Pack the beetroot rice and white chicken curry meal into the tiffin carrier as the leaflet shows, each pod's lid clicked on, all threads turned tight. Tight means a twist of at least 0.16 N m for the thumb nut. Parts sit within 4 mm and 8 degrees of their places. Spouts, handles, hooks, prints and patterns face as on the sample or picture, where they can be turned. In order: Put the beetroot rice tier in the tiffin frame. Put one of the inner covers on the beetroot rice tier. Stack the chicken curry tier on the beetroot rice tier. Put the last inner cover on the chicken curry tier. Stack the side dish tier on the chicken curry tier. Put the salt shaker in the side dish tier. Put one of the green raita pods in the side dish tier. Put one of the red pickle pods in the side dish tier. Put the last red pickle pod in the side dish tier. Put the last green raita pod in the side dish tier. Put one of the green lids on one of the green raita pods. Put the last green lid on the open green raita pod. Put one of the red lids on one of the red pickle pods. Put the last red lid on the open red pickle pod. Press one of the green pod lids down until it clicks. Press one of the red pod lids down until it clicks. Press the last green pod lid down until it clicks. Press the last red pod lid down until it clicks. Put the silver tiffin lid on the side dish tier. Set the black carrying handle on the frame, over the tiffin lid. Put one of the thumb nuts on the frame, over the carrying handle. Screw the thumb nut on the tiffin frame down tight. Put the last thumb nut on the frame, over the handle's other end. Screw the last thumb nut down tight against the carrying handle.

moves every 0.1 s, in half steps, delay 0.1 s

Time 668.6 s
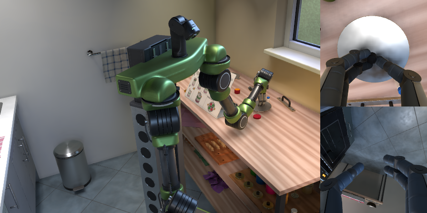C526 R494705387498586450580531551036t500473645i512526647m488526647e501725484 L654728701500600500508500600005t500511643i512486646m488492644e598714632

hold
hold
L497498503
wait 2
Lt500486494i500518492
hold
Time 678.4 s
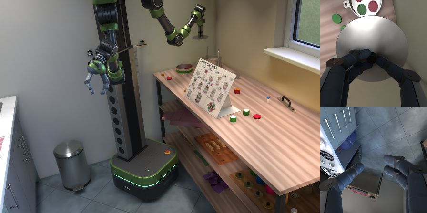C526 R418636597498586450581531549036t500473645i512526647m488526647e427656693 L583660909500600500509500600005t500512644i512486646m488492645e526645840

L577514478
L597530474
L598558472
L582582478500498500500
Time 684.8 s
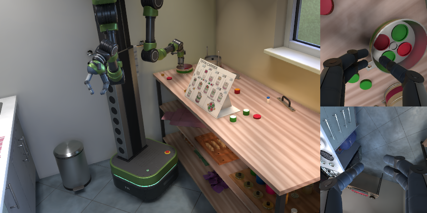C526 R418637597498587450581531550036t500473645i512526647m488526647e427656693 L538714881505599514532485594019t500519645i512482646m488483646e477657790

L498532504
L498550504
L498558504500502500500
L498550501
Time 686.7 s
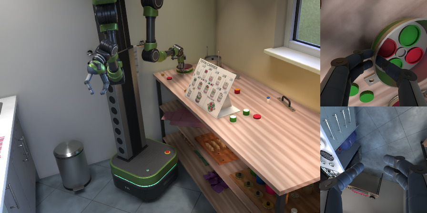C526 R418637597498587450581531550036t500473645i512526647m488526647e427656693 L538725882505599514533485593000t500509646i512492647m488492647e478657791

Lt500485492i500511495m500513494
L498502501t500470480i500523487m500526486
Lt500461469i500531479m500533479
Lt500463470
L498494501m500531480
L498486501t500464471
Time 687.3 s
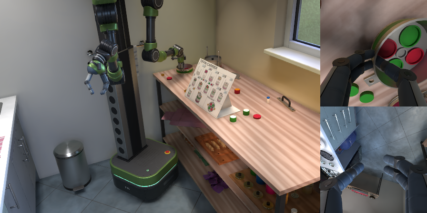C526 R418637597498586450581531550036t500473645i512526647m488526647e427656693 L538725882505599514533485593000t500507644i512494645m488495646e478657791

L501474502i500529481
L504464502
L510450502500498500500
L520440501
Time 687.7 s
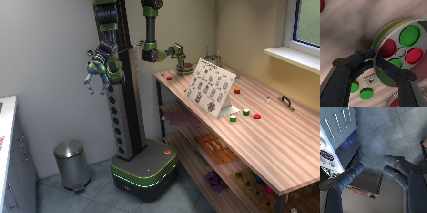C526 R418637597498586450581531550036t500473645i512526647m488526647e427656693 L539722882505599514533486593000t500507644i512495645m488494646e478657791

L537426502500494500500
L554418503502494499500
L572410503502492499500
L584406501500492500500
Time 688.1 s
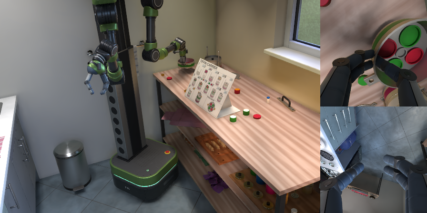C526 R418637597498586450581531550036t500473645i512526647m488526647e427656693 L544710882504599514531486594000t500507644i512495645m488494646e479658794

L592404502500490500500
L598406502500490500500
L603408502502490499500
L606412503500492500500
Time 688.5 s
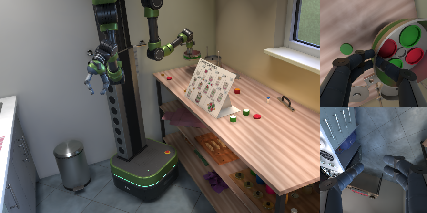C526 R418637597498586450581531550036t500473645i512526647m488526647e427656693 L560693882503599514525486596000t500507644i512495645m488494646e488659805

L608416501499492498500
L609422503499490498500
L615430503502490499500
L616442502502490499500
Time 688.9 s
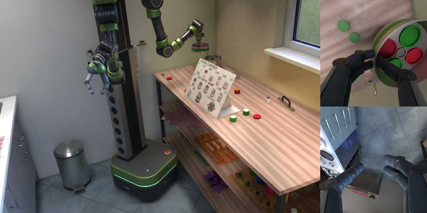C526 R418637597498586450581531550036t500473645i512526647m488526647e427656693 L580678882503599514520486597000t500507644i512495645m488494646e506657816

L610466501502492499500
L599492501502492499500
L571514502502494499500
L543522500502496499500
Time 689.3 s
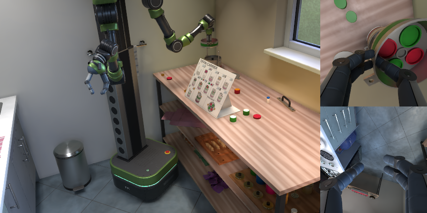C526 R419637597498586450581531550036t500473645i512526647m488526647e427656693 L600672882502599514514486598000t500507644i512495645m488494646e524651823

L517516501
hold
L498498501
hold
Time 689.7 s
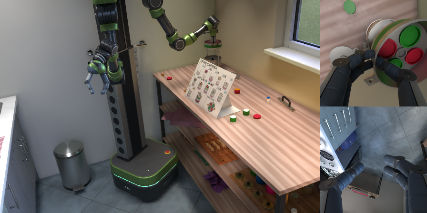C526 R419637597498586450581531549036t500473645i512526647m488526647e427656693 L606675883502599514512486598000t500507644i512495645m488494646e528649824

hold
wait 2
L496496498
hold
L496496498
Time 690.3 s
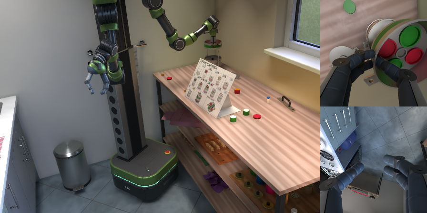C526 R419637597498586450581531550036t500473645i512526647m488526647e427656693 L606675883502599514512485598000t500507644i512495645m488494646e528649824

hold
hold
L497506500
L497520500t500464472i500530480
L494538500500498497500
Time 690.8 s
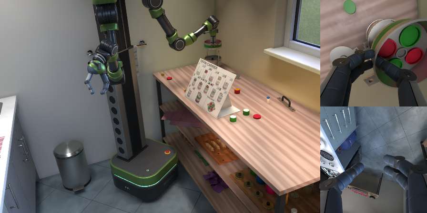C526 R418637597498586450581531549036t500473645i512526647m488526647e427656693 L606675882502599514512485598000t500507644i512495645m488494646e528649823

L494550500
L494548500
L497536500
L497520500
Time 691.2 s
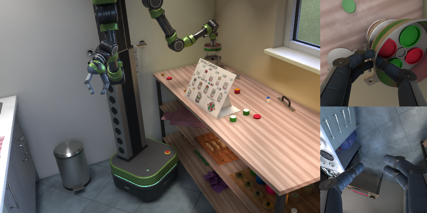C526 R418637597498586450581531550036t500473645i512526647m488526647e427656693 L606683882503599514511486598000t500507644i512495645m488495646e526651823

hold
hold
hold
hold
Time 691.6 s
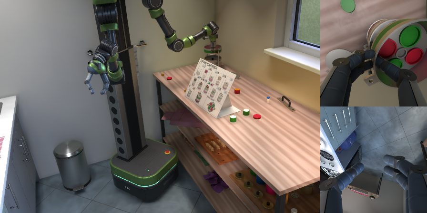C526 R419637597498586450581531550036t500473645i512526647m488526647e427656693 L606686882503599514511486598000t500507644i512495645m488495646e525651822

L498498501
L498502501
L498506501
L497512500502500499500
L497518500
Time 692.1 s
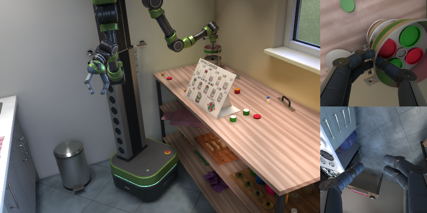C526 R418637597498586450581531550036t500473645i512526647m488526647e427656693 L606687882503599514511486598000t500507644i512495645m488495646e525651822

L497518500
L497514500
hold
hold
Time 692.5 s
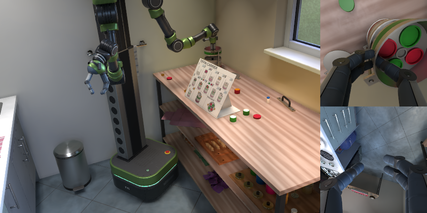C526 R418637597498586450581531550036t500473645i512526647m488526647e427656693 L606690882504599514511485598000t500507644i512495645m488495646e524651822

hold
L498510501
L498522501
L497536500
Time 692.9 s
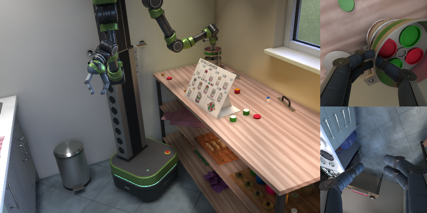C526 R418637597498586450581531550036t500473645i512526647m488526647e427656693 L606691882504599514511485598000t500507644i512495645m488495646e524651822

L497542500
L497534500t500465473m500532479
L498520501
hold
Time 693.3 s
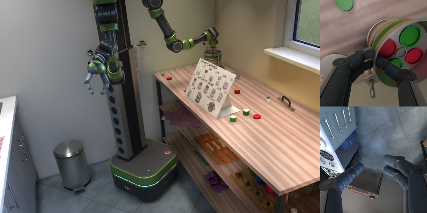C526 R418637597498586450581531550036t500473645i512526647m488526647e427656693 L606699882503599514511485598000t500507644i512495645m488495646e523652822

L497500500
hold
hold
hold
L498500501499500498500t500480488i500516491m500517491
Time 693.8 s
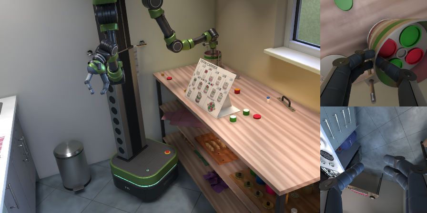C526 R418637597498586450581531550036t500473645i512526647m488526647e427656693 L606700882504599514511485598000t500507644i512495645m488495646e523652821

L498500501499498498500t500501500i500501500m500501500
Lt500501500i500499500m500499500
L497498500t500502500i500497500m500497500
L497486500t500502500i500496500m500497500
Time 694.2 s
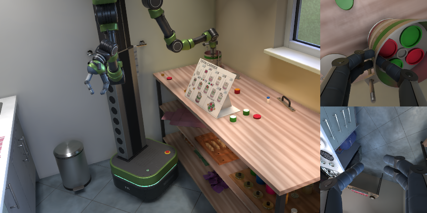C526 R418637597498586450581531550036t500473645i512526647m488526647e427656693 L606700882504599514511486598000t500509645i512493646m488493646e523652822

L496472498500502500500t500508500i500491500m500491500
L485456492t500513500i500488500m500488500
L467450481t500510501i500490501
L439462461
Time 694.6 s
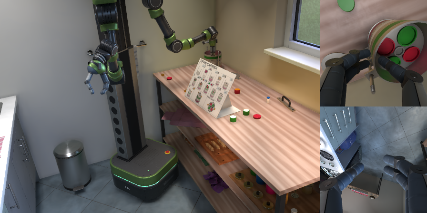C526 R419637597498586450581531549036t500473645i512526647m488526647e427656693 L605695881504599514511486598018t500519645i512484646m488484646e523652821

L417482445i500497501
L416504446
L432516456
L459516475
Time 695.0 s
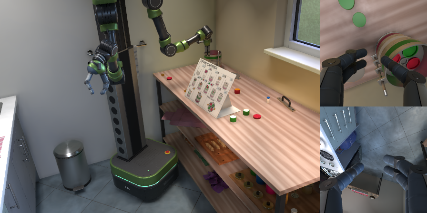C526 R418637597498586450581531549036t500473645i512526647m488526647e427656693 L591692873504599514511486598025t500522645i512480647m488480646e511656815

L482510489
hold
hold
hold
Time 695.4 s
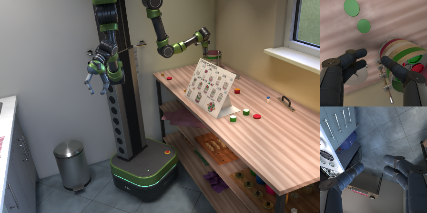C526 R418637597498586450581531550036t500473645i512526647m488526647e427656693 L588694870504599514511486598025t500522645i512480647m488480646e505658813

hold
hold
B501499500
B505496500
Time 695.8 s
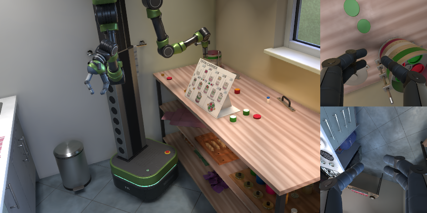C526 R418637597498586450581531550036t500473645i512526647m488526647e427656693 L588694870504599514511486598025t500522645i512480647m488480646e506658813

B511493500
B517489500
B522485501
B528482501
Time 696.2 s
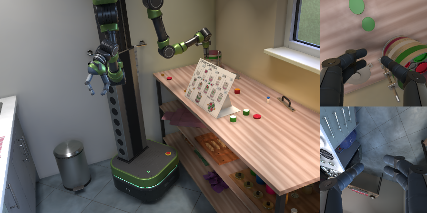C526 R420636592498586450581531549036t500473645i512526647m488526647e428656689 L590694865504599513511486598025t500522646i512480647m488480646e507658808

B533479501
B537475500
B541472501
B545470501
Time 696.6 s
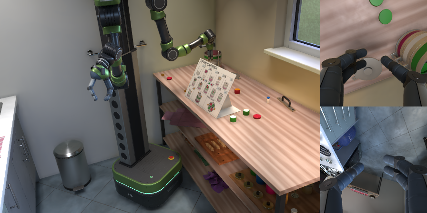C526 R427636574498586450581531550036t500473645i512526647m488526647e434656673 L596694848504599514511486598025t500522645i512480647m488480646e513658793

B549468501
B552465501
B555464501
B557462501
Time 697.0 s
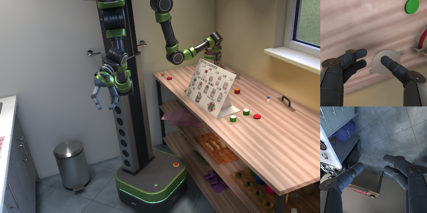C526 R436636550498586450581531550036t500473645i512526647m488526647e443656649 L604694824504599514511486598025t500522646i512480647m488480646e521658769

B559461501
B560460501
B560460501
B560460501
